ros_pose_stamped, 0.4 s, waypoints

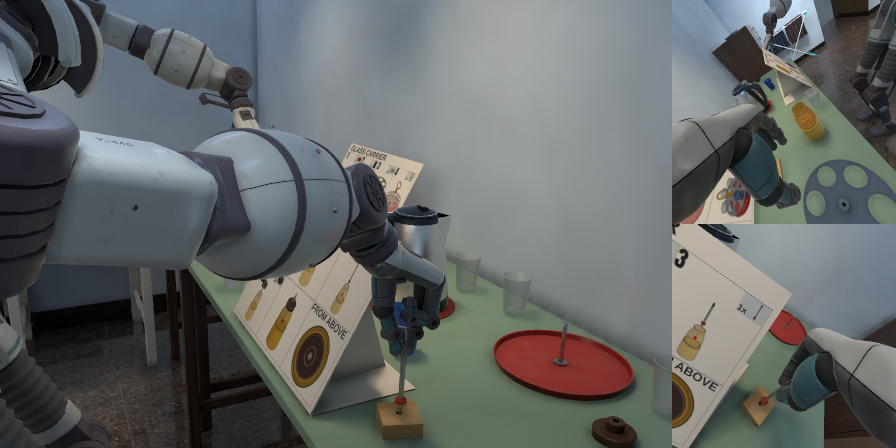R 589 -344 142, 0 0 -100, 98 21 0, 0, tips 21 46 153, 24 70 154, 8 55 80. L 490 594 230, 1 0 -100, -25 97 0, 74, tips 21 -11 153, 30 -105 155, 5 -106 155. Base. Camera 274 -1059 534, 27 92 -27, 96 -28 2
right_pose: {position: {x: 0.5892, y: -0.3444, z: 0.1420}, orientation: {x: -0.630, y: -0.777, z: -0.001, w: 0.002}}
right_gripper: {position: 0.0000}
right_thumb: {thumb_x: 0.0212, thumb_y: 0.0462, thumb_z: 0.1533}
right_index: {index_x: 0.0244, index_y: 0.0697, index_z: 0.1545}
right_middle: {middle_x: 0.0085, middle_y: 0.0549, middle_z: 0.0805}
left_pose: {position: {x: 0.4903, y: 0.5944, z: 0.2299}, orientation: {x: -0.128, y: 0.992, z: 0.000, w: 0.003}}
left_gripper: {position: 0.0739}
left_thumb: {thumb_x: 0.0213, thumb_y: -0.0111, thumb_z: 0.1532}
left_index: {index_x: 0.0302, index_y: -0.1049, index_z: 0.1548}
left_middle: {middle_x: 0.0053, middle_y: -0.1058, middle_z: 0.1546}
base: {forward: 0.0000, left: 0.0000, turn_left: 0.000}

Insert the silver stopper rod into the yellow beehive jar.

right_pose: {position: {x: 0.5903, y: -0.3455, z: 0.1960}, orientation: {x: -0.626, y: -0.780, z: 0.000, w: 0.002}}
right_gripper: {position: 0.0002}
right_thumb: {thumb_x: 0.0228, thumb_y: 0.0522, thumb_z: 0.1518}
right_index: {index_x: 0.0250, index_y: 0.0642, index_z: 0.1527}
right_middle: {middle_x: 0.0085, middle_y: 0.0549, middle_z: 0.0804}
left_pose: {position: {x: 0.4899, y: 0.5936, z: 0.2296}, orientation: {x: -0.128, y: 0.992, z: 0.000, w: 0.003}}
left_gripper: {position: 0.0736}
left_thumb: {thumb_x: 0.0215, thumb_y: -0.0108, thumb_z: 0.1532}
left_index: {index_x: 0.0302, index_y: -0.1051, index_z: 0.1549}
left_middle: {middle_x: 0.0053, middle_y: -0.1059, middle_z: 0.1546}
base: {forward: -0.0007, left: 0.0000, turn_left: 0.000}
